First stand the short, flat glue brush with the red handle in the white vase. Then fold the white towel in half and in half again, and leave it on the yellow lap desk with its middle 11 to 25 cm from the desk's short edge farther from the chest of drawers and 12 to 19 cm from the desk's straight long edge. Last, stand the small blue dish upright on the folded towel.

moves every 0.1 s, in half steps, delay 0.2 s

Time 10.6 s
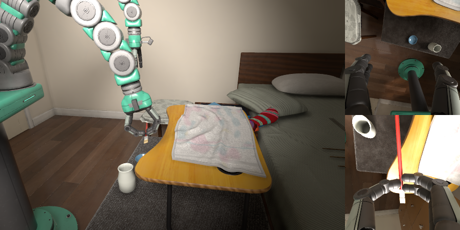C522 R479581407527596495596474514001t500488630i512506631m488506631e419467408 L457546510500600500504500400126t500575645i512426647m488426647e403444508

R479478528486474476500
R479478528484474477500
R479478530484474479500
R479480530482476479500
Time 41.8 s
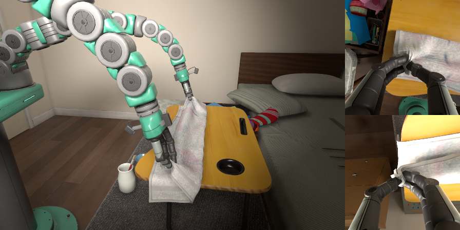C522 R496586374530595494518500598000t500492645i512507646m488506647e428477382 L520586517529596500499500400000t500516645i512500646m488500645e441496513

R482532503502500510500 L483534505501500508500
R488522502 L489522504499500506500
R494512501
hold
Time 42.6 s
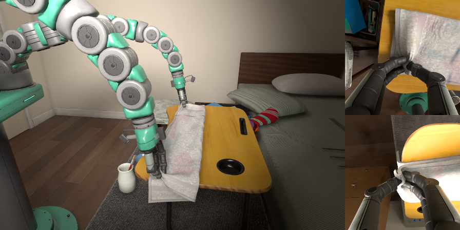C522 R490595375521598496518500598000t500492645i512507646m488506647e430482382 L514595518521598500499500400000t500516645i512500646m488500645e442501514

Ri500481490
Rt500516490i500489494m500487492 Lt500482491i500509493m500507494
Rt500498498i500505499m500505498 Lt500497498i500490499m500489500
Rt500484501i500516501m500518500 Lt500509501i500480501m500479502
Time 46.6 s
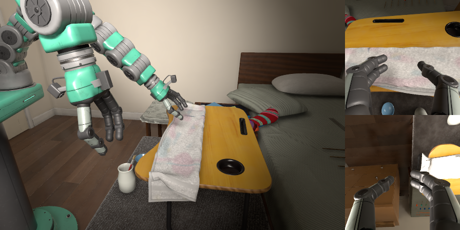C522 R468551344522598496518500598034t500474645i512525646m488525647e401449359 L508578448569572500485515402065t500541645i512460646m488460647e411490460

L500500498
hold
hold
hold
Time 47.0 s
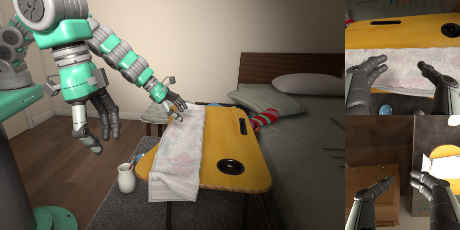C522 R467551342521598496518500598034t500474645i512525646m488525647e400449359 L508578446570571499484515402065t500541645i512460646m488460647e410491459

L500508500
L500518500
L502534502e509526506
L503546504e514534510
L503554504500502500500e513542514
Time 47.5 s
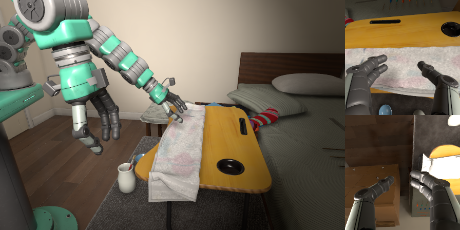C522 R467551342521598496518500598034t500474645i512525646m488525647e400449359 L508580446570571499484515402065t500541645i512460646m488460647e410493459

L501554504e513544518
L500548502e511538514
L500534500e510526508
L502518500e507512503
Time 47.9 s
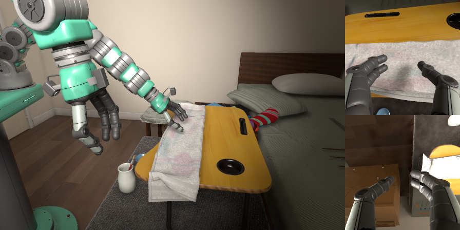C522 R467551342521598496518500598034t500474645i512525646m488525647e400449359 L509591446570571499483515403065t500541645i512460646m488460647e413501462

L500510500e504504499
hold
hold
hold
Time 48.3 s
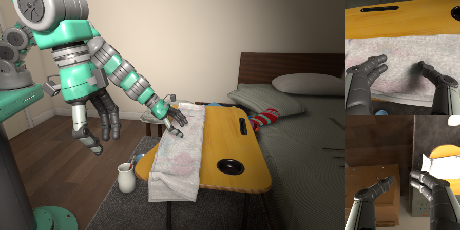C522 R467551342521598496518500598034t500474645i512525646m488525647e400449359 L509595446571571499483515403064t500541645i512460646m488460647e414505463

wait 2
L500502500
L502504500
L504506501
L504506501
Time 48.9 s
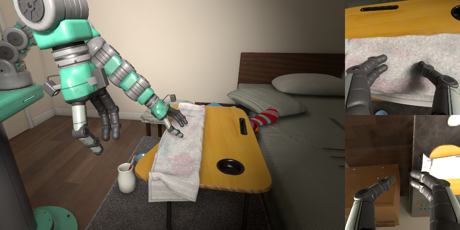C522 R467551342521598496518500598034t500474645i512525646m488525647e400449359 L509596446571571499483515403064t500541645i512460646m488460647e414505463

L504504499t500495500i500505500m500505500
hold
Lt500495500i500505500
Lt500495500i500505500m500505500
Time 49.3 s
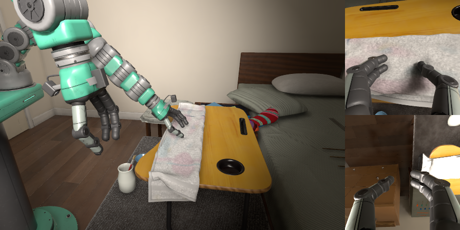C522 R467551342521598496518500598034t500474645i512525646m488525647e400449359 L509596446570571498483514402061t500540645i512461647m488461647e415506464

L502504502t500495500i500505500m500505500
Lt500495500i500505500m500505500
L502504500t500495500i500505500m500505500
L502506500t500495500i500505500m500505500
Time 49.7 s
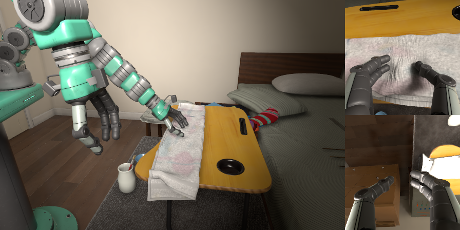C522 R467551342521598496518500598034t500474645i512525646m488525647e400449359 L510596447570571498483514402052t500535645i512467647m488465647e415506464

Li500505500m500505500
L502504500t500496500i500505500m500506500
Lt500496501i500505500
Lt500496501i500505500m500506500
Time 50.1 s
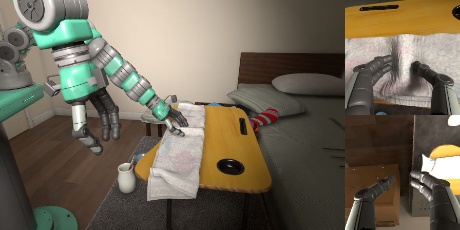C522 R467551342521598496518500598034t500474645i512525646m488525647e400449359 L510596447570571498483514402043t500531645i512473647m488469647e415506464

L504506499t500496500i500505500m500506499
Lt500495500i500505500m500506500
Lt500495500i500505500m500506500
L500504498i500505500
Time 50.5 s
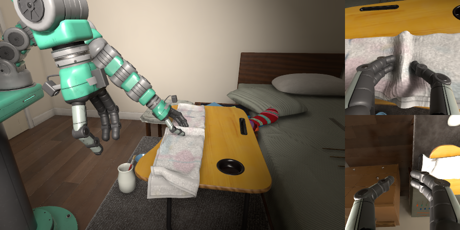C522 R467551342521598496518500598034t500474645i512525646m488525647e400449359 L510596447570571499483515402034t500526645i512478647m488473647e415506464

L502506498t500495500i500505500m500506500
Lt500495500i500505500m500506499
Lt500495500i500505500m500503499
Lt500496500i500505500m500501499
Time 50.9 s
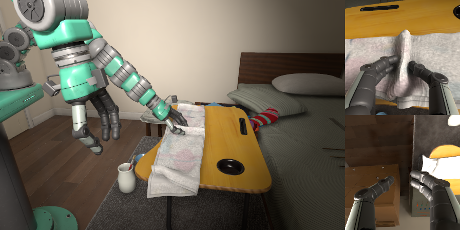C522 R467551342521598496518500598034t500474645i512525646m488525647e400449359 L510597447571571499483515403024t500521645i512484647m488475647e415507464

Lt500496500i500505500m500501500
Lt500496500i500505500m500501500
Lt500496500i500505500m500500501
Lt500496500i500506500
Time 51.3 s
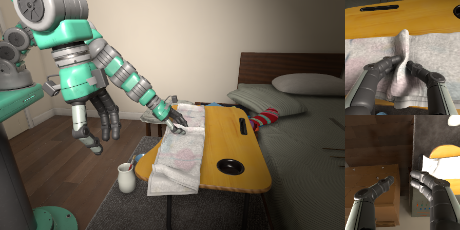C522 R467551342521598496518500598034t500474645i512525646m488525647e400449359 L510597447571571499483516403017t500516645i512489647m488474646e416507464

Lt500495500i500506499
Lt500495500i500507499
L502506500t500494500i500508499
Lt500498499i500504499m500501500
Lt500487494i500512494m500510497
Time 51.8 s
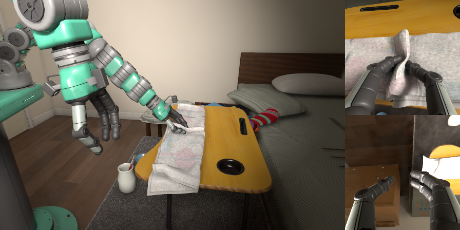C522 R467551342521598496518500598034t500474645i512525646m488525647e400449359 L510597447571571499483516403013t500513646i512492648m488474647e415507464

Lt500476487i500521489m500519494
Lt500470483i500526486m500525492
Lm500520493
Lm500515495
Li500526486
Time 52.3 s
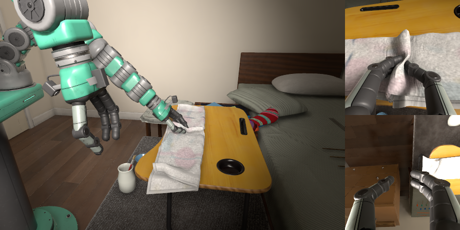C522 R467551342521598496518500598034t500474645i512525646m488525647e400449359 L510597447571571499484516403004t500509645i512492648m488483644e416507465

hold
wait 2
L502496498
L502490498
L504478497
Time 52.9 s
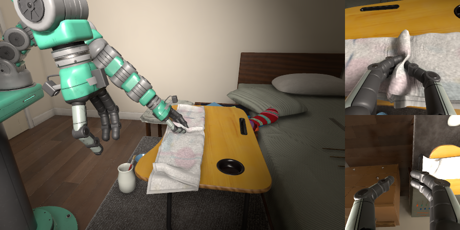C522 R467551342521598496518500598034t500474645i512525646m488525647e400449359 L510597447571571499484516403003t500509645i512492648m488485644e416507465

L504464499m500513495
L506448511
L511438526498500498500
L517426540496500499500
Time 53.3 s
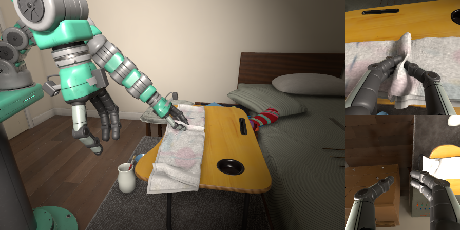C522 R467551342521598496518500598034t500474645i512525646m488525647e400449359 L511592447571571499483515403003t500509645i512492648m488486644e415503463

L523420549494502499500
L525424559492500499500
L529420560491500497500
L527420562493500497500
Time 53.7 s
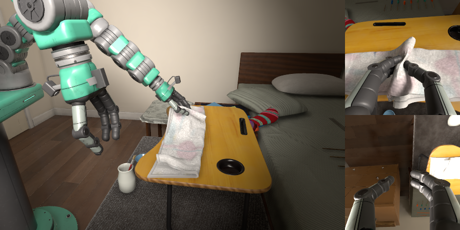C522 R467551342521598496518500598034t500474645i512525646m488525647e400449359 L514578454571570496483512402002t500509645i512492648m488486644e418487466

L527420562493500497500
L530420564493500497500e502456579
L530420566493500497500e499462575
L532416567493502495500
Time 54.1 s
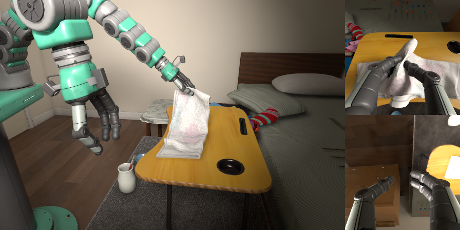C522 R467551342521598496518500598034t500474645i512525646m488525647e400449359 L520561467572569491483506402002t500509645i512492648m488486644e421474482

L533420569493502495500
R500500500 L534426575495500495500
L535434581497500494500i500526486
L537440583499500492500
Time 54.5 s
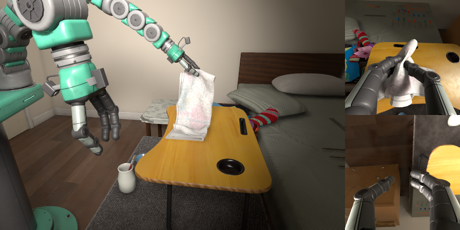C522 R467551342521598496518500598034t500474645i512525646m488525647e400449359 L526544481574566487482501402002t500509645i512492648m488486644e420468498

R500500500 L538446587499500492500
L540444588499500492500
L540446588499500492500
L540450586499498492500
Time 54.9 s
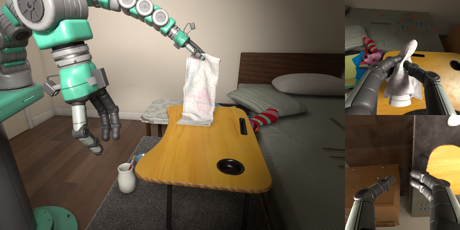C522 R467551342521598496518500598034t500474645i512525646m488525647e400449359 L534531498577563485481499402002t500509645i512492648m488487643e420468509

L541450590499498492500
L538448587501500492500
L537452583501500492500
L534454575499500492500
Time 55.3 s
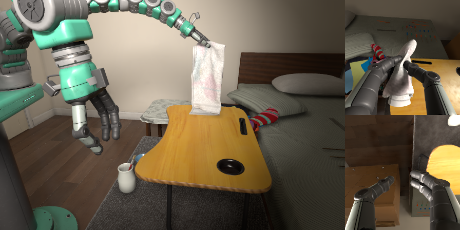C522 R467551342521598496518500598034t500474645i512525646m488525647e400449359 L542519517580559485482499402002t500509645i512492648m488487643e425474515

L530458568499500492500
L526468554499500492500e529542558
L519480539e519526549
L510486521497502496500
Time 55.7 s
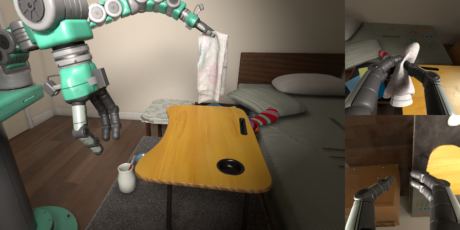C522 R467551342521598496518500598034t500474645i512525646m488525647e400449359 L549509533582555485482500402002t500509645i512492648m488487643e433484525

L504496509
hold
hold
hold
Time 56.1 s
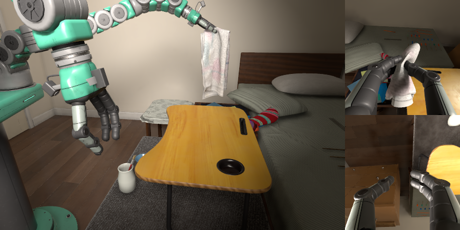C522 R467551342521598496518500598034t500474645i512525646m488525647e400449359 L552506539583553484481500402002t500509645i512492648m488487643e436487532

hold
hold
L500500500
hold
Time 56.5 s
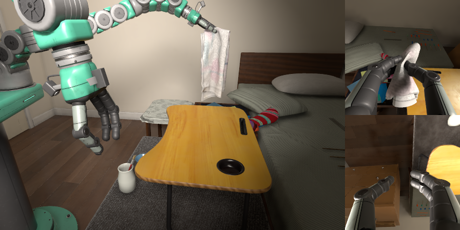C522 R467551342521598496518500598034t500474645i512525646m488525647e400449359 L552506539584552484481500402002t500509645i512492648m488487643e436487532

hold
hold
hold
hold
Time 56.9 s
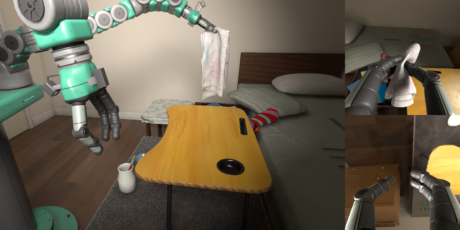C522 R467551342521598496518500598034t500474645i512525646m488525647e400449359 L552506539584552484481500402002t500509645i512492648m488487643e436487532

hold
hold
hold
L500500500
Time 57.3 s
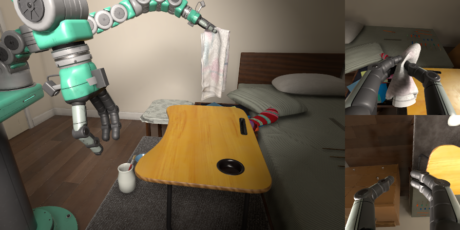C522 R467551342521598496518500598034t500474645i512525646m488525647e400449359 L552506539584552484481500402002t500509645i512492648m488487643e436487532

hold
hold
hold
hold
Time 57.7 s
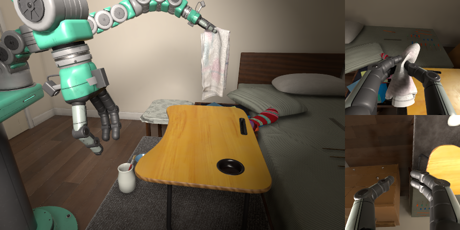C522 R467551342521598496518500598034t500474645i512525646m488525647e400449359 L552506539584552484481500402002t500509645i512492648m488487643e436487532

hold
hold
hold
hold
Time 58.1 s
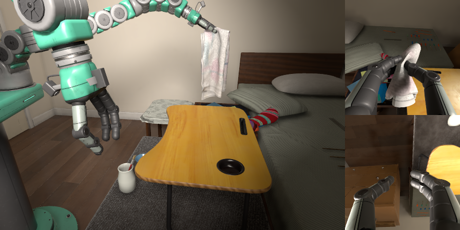C522 R467551342521598496518500598034t500474645i512525646m488525647e400449359 L552506539584552484481500402002t500509645i512492648m488487643e436487532

hold
hold
hold
hold
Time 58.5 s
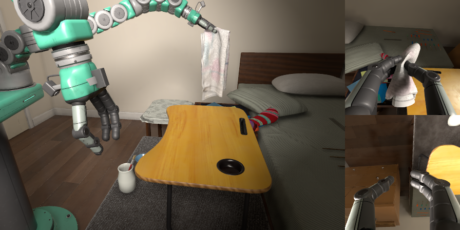C522 R467551342521598496518500598034t500474645i512525646m488525647e400449359 L552506539584552484481500402002t500509645i512492648m488487643e436487532

hold
hold
hold
hold
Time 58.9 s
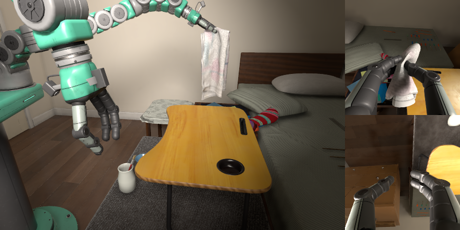C522 R467551342521598496518500598034t500474645i512525646m488525647e400449359 L552506539584552484481500402002t500509645i512492648m488487643e436487532

hold
hold
hold
hold
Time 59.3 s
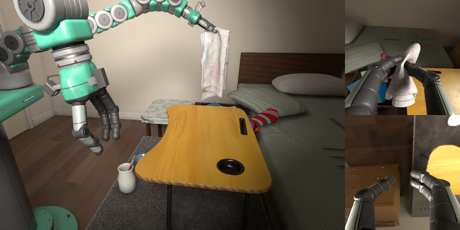C522 R467551342521598496518500598034t500474645i512525646m488525647e400449359 L552506539584552484481500402002t500509645i512492648m488487643e436487532

hold
hold
hold
hold
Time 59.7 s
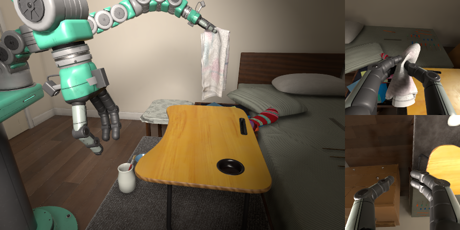C522 R467551342521598496518500598034t500474645i512525646m488525647e400449359 L552506539584552484481500402002t500509645i512492648m488487643e436487532

L500508498
L499520494
L499534486500498500500
L502544477
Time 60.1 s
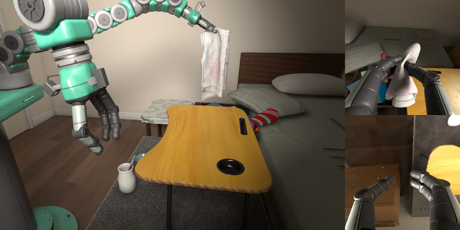C522 R467551342521598496518500598034t500474645i512525646m488525647e400449359 L552507539584552484481500402002t500509645i512492648m488487643e436488532

L509546458e504532455
L512542443e505532448
L508534432
L501526427
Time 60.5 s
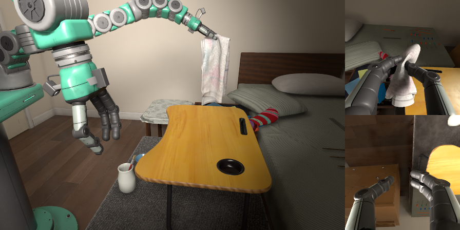C522 R467551343521598496518500598034t500474645i512525646m488525647e400449359 L553515534584553484482500402002t500509645i512492648m488487643e436493525

L494524424
L488524421e483510426
L485524419502500498500
L485530417
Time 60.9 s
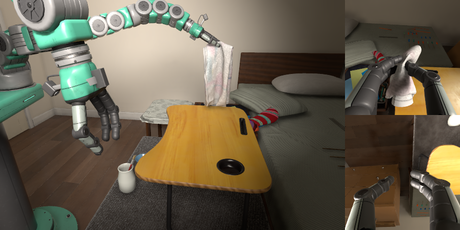C522 R467551342521598496518500598034t500474645i512525646m488525647e400449359 L553522519584553484482499402002t500509645i512492648m488487643e435496512

L485536415502498500500
L482542414504498499500
L483552418506500499500e477528427
L484560420506500499500e477536431
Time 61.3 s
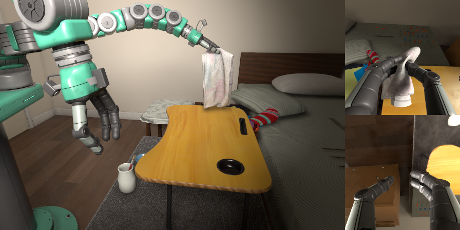C522 R467551342521598496518500598034t500474645i512525646m488525647e400449359 L550528502584552485482500402002t500509645i512492648m488487643e430498497

L487566425508500497500
L488570431507500495500
L488574435508500497500
L486578435508500497500
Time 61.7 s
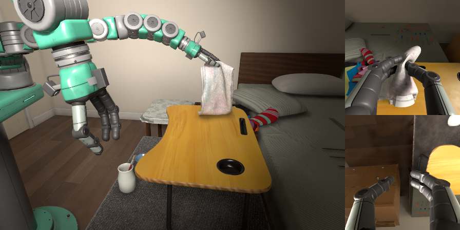C522 R467551342521598496518500598034t500474645i512525646m488525647e400449359 L547541485585551487482505402002t500509645i512492648m488487643e425505483

L489576437508500497500i500527486e487540448
L488578435508500497500e488544447
L486580435508500497500e491544449
L487578437508500497500e493538452
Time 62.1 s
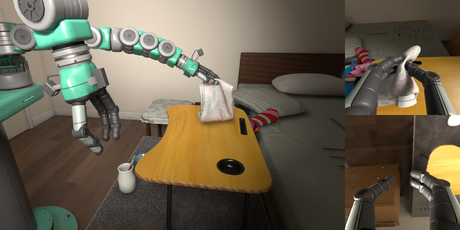C522 R467551342521598496518500598034t500474645i512525646m488525647e400449359 L545556471587549489482511402002t500509645i512492648m488487643e422512472

L489574441508500497500e499526462
L490568447506500497500e509510472
L492552453504500497500e521482492
L492538465e527472505
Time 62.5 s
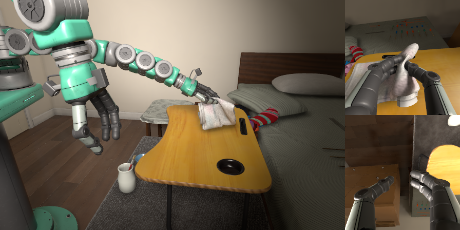C522 R467551342521598496518500598034t500474645i512525646m488525647e400449359 L542573458588547492482516403002t500509645i512492648m488487643e421520463

L494526469502502500500e518486497
L494534467502502500500e504520477
L493542461e493540463
L492542455502500500500e495540460
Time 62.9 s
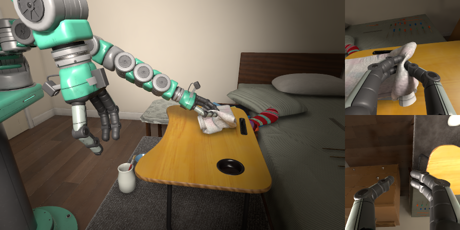C522 R467551342521598496518500598034t500474645i512525646m488525647e400449359 L541582449588546493483518403002t500509645i512492648m488487643e425517461

L492540457e500530465
L494532465502500500500e502522475
L496522480e501516486
L498510490e501508494
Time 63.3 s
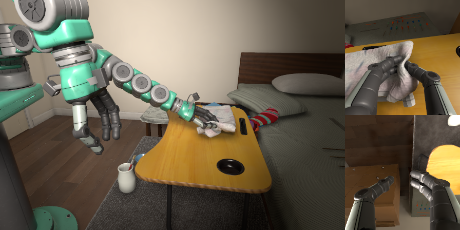C522 R467551343521598496518500598034t500474645i512525646m488525647e400449359 L539590441589546494483520403002t500509645i512492648m488487643e425524453

Le500504498
L500502500
hold
hold
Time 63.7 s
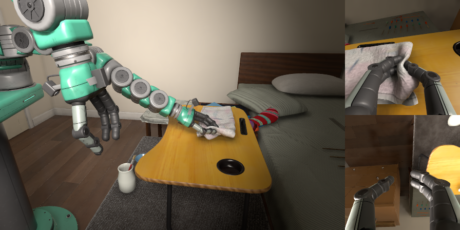C522 R467551342521598496518500598034t500474645i512525646m488525647e400449359 L539593438589546494483520404002t500509645i512492648m488487643e425526451

L500500500
Lt500476486i500524487m500510496
Lt500492494i500508494m500501500
Lt500514499i500487498m500488502
Lt500523501i500480499m500483503
Lt500525501i500476499m500482503
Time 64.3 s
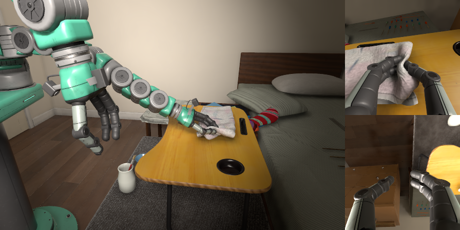C522 R467551342521598496518500598034t500474645i512525646m488525647e400449359 L539593438589546494483520404004t500509645i512491647m488486644e425526451

Lt500516501m500485502
Lt500505500i500493500m500490501
hold
hold
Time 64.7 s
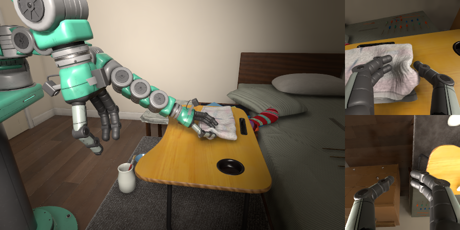C522 R467551342521598496518500598034t500474645i512525646m488525647e400449359 L539593438589546494483520404048t500533645i512469646m488468647e425526451

Lt500499500i500501500m500499500
Lm500501500
hold
Lm500502500
Lm500504500
L500498500
L496492501
L490484500t500498500i500502500e494482503
L486476499t500494499i500505499m500504499e491470506
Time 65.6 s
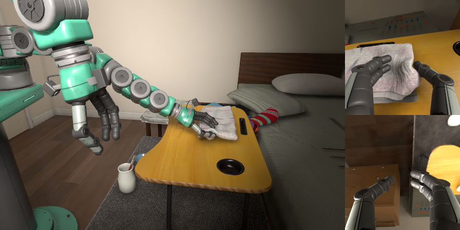C522 R467551342521598496518500598034t500474645i512525646m488525647e400449359 L539593438589546494483520404047t500532645i512469647m488468647e425526451

L482468501t500494499e490458512
L476458504t500501500i500499500m500501500e489444518
L467460510499500504500t500508501i500493501m500494500
L459468520497502509500t500514501i500487501m500488500
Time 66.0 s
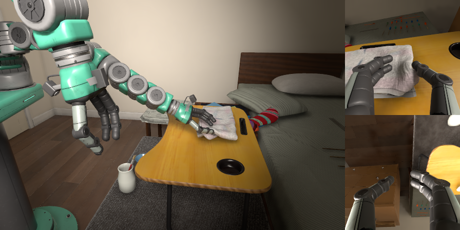C522 R467551342521598496518500598034t500474645i512525646m488525647e400449359 L536589438589546494483520404039t500528645i512473646m488471646e423521452

L453474533495502515500t500517500i500483500m500484500
L443486547490502524500t500518500i500482500m500482500
L438492560489502528500t500519500i500481500m500481500
L433494567487502531500t500517500i500483500m500483500
